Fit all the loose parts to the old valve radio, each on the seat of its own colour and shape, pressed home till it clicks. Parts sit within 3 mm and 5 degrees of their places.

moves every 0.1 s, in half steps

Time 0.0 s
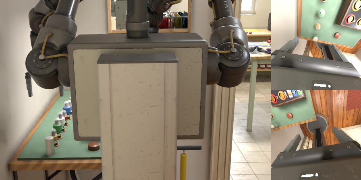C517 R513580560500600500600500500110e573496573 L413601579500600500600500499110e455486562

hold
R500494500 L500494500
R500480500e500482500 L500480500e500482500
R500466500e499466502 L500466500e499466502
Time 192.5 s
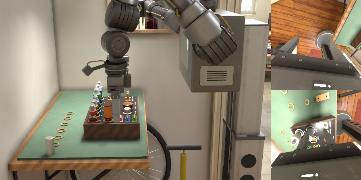C517 R477616689500600499600500501050e508526735 L486594505500600500499500600110e501478547

R468504612502500501500e557516543
R469508615e550518536
R469512615
R468520612
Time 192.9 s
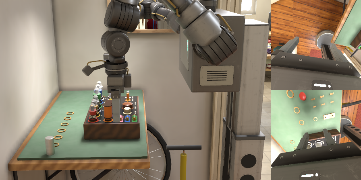C517 R471618712500600499600500501050e519530743 L486594505500600500499500600110e501478547

R469528610
R469542604
R472554596
R475572583
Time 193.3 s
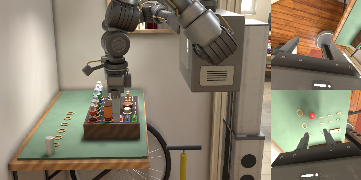C517 R466627733501600499600500501050e521535745 L486594505500600500499500600110e501478547

R480586569
R486590544
R492582522502500501500
R495562507
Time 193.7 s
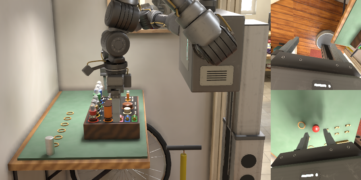C517 R464645742501600500600499501050e516543743 L486594505500600500499500600110e501478547

R498538499
R499518497
hold
hold
hold
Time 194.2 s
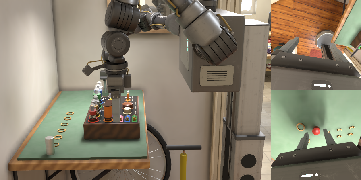C517 R463648741500600500600500501050e515545742 L486594505500600500499500600110e501478547

R500518494
R501536492
R500540494
R499528497
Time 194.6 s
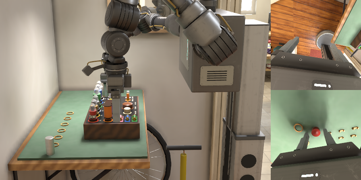C517 R463654740500600500600500501050e513548741 L486594505500600500499500600110e501478547

R500514500
hold
R503500499
R503500499502500501469
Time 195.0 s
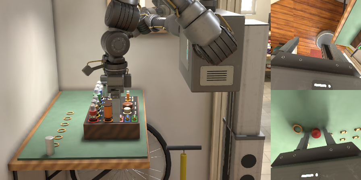C517 R463655740500600500600500501050e513549741 L486594505500600500499500600110e501478547

R500500500
hold
hold
hold
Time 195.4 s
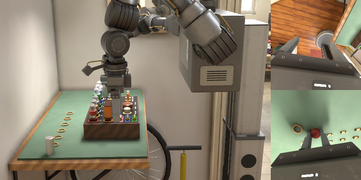C517 R463655740500600501600500501029e513549741 L486594505500600500499500600110e501478547

hold
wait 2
R501480498
R502458494
R508430479
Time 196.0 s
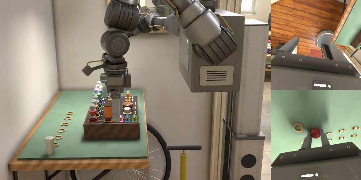C517 R463652740500600501600500501029e514547742 L486594505500600500499500600110e501478547

R513416460
R520414437
R526422420
R530434409e511466504
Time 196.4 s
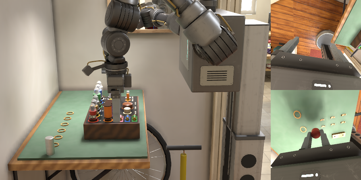C517 R467635729499600501600501501029e520540745 L486594505500600500499500600110e501478547

R533442401498500499500e498470495
R533448395e490474492
R536452394e482474487
R534458393e468470477
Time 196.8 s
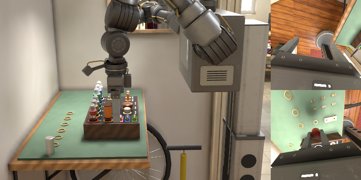C517 R474624709499600501600501501029e519534743 L486594505500600500499500600110e501478547

R537462392
R535466389497502497500
R537470386
R537480386
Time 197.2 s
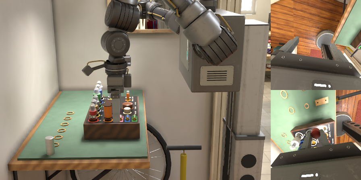C517 R481617687500600500600500500029e509528736 L486594505500600500499500600110e501478547

R539492386e424474429
R537512392e419486420
R533534401e419506416
R524556430
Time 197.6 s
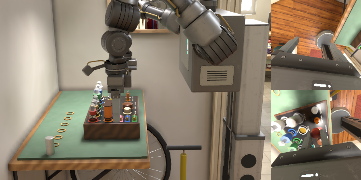C517 R488619665500600500600500500029e493525720 L486594505500600500499500600110e501478547

R514566458
R506556483
R504538495
R502518501
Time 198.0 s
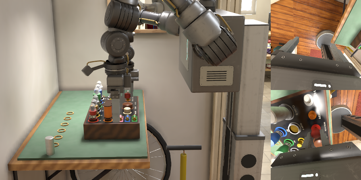C517 R490630660500600500600500500029e486534714 L486594505500600500499500600110e501478547

hold
hold
hold
hold
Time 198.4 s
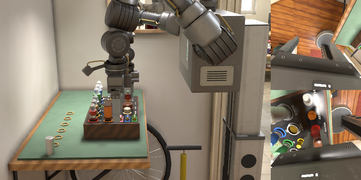C517 R490630660500600500600500500029e486535714 L486594505500600500499500600110e501478547

hold
R501500498
R500500496
R500502496
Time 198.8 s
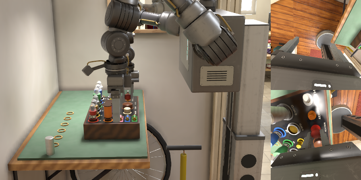C517 R490630660500600500600500500029e486535714 L486594505500600500499500600110e501478547

R501508498
R500512500
R500514500
R500514500
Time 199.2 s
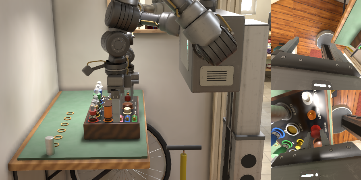C517 R490633659500600500600500500029e486537714 L486594505500600500499500600110e501478547

R500516500
R500514500
R500514500
R500514500
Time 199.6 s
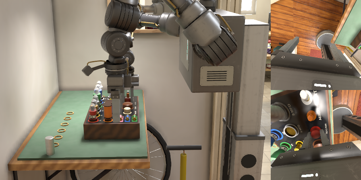C517 R490636659500600500600500500029e485540714 L486594505500600500499500600110e501478547

R500514500
R500518500
R500522500
R500522500
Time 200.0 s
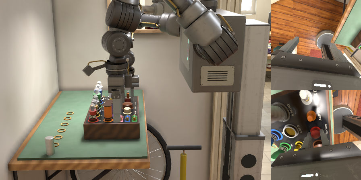C517 R490636659500600500600500500029e485540713 L486594505500600500499500600110e501478547

R500522500
hold
hold
hold
R498500499
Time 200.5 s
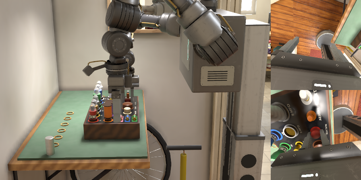C517 R490636659500600500600500500029e485540713 L486594505500600500499500600110e501478547

R500500500498500499514
hold
hold
hold
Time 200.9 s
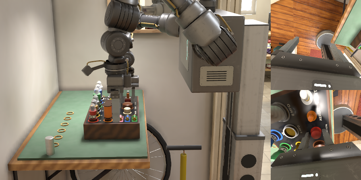C517 R490636659500600499600500500043e485540714 L486594505500600500499500600110e501478547

R503498499
hold
hold
hold
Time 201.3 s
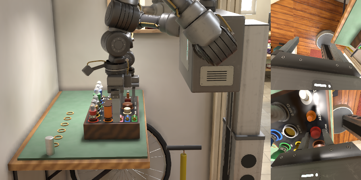C517 R490636659500600499600500500043e485540714 L486594505500600500499500600110e501478547

hold
R500478500
R500454500
R500428500
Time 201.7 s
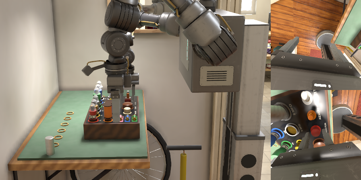C517 R490632659500600499600500500043e486537714 L486594505500600500499500600110e501478547

R501420498
R501434498
R500458500
R499480502
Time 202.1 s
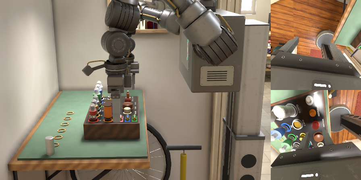C517 R490619659500600499600500500043e489527715 L486594505500600500499500600110e501478547

hold
R500500500
hold
hold
hold
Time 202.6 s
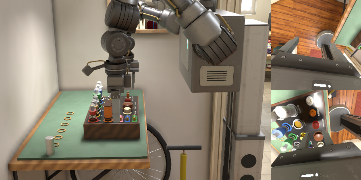C517 R490618659500600499600500500043e489526716 L486594505500600500499500600110e501478547

B500500501
B500500509
B500500524
B500500542
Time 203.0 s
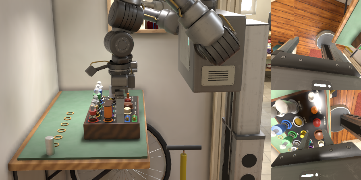C517 R487618656500600499600500505043e486526713 L490593502500600500495500600110e503478544

R500498494 L502502494 B500500557
R498498493502498501500 L503502493 B500500566
Re498492495 B500500568
B500500565
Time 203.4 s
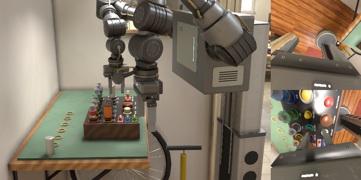C517 R477618635500600500597500525043e466525692 L510594484500600500475500597110e513478530

B500500559
B500500547
B500500532
R501500503 B500500514
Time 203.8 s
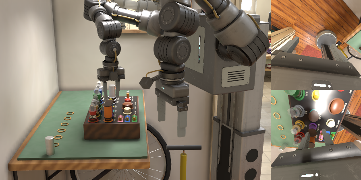C517 R473618622500600500593500537043e453525674 L525594476500600500463500593110e524478521

R500500504 L497500503
hold
hold
hold
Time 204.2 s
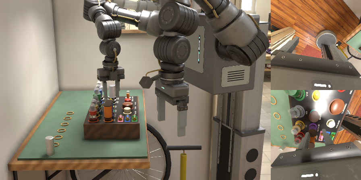C517 R473618623500600500593500536043e453525674 L524594477500600500464500593110e524478521

hold
R497484492
R486472486500500500511
R465470468500502500500
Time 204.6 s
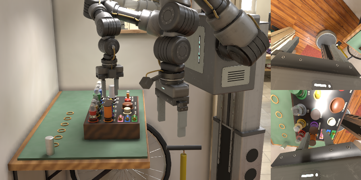C517 R471614621500600500593500536045e453523674 L524594477500600500464500593110e524478521

R447478448500504500500
R431488429500508500500
R424500424500512500500e489498438
R421510421500516500500
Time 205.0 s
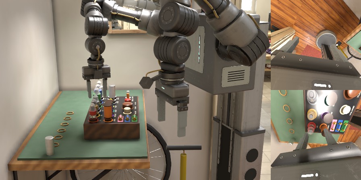C517 R457612607500600500595500530054e452521665 L524594477500600500464500593110e524478521

R422514423500518500500
R422518423499520502500
R423520426499522502500
R422522423499522502500
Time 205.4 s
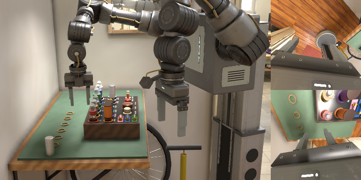C517 R442616591501600500599499516054e450525649 L524594477500600500464500593110e524478521

R424526424499520502500
R422530423499518502500
R425532427499516502500
R428538430501512503500
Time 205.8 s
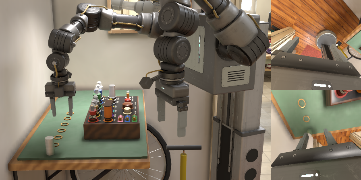C517 R426622576501600500600499504054e450531631 L524594477500600500464500593110e524478521

R431546433501508503500
R446554445499504502500
R461556462499502502500
R479546481
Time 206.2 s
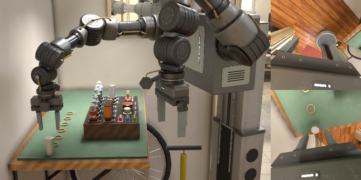C517 R417633566501600500600499501054e456542611 L524594477500600500464500593110e524478521

R491532495
R499516502
hold
hold
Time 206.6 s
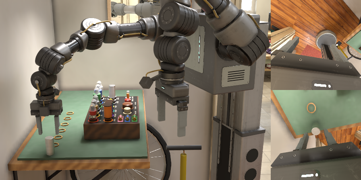C517 R416636566500600500600500501054e457546608 L524594477500600500464500593110e524478521

R498500499
hold
hold
hold
R501518498
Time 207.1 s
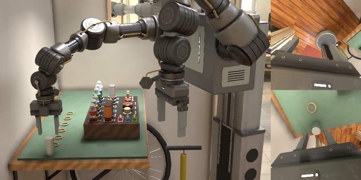C517 R416636566500600500600500501054e457546608 L524594477500600500464500593110e524478521

R501536496
R501552496
R499552497
R500542500
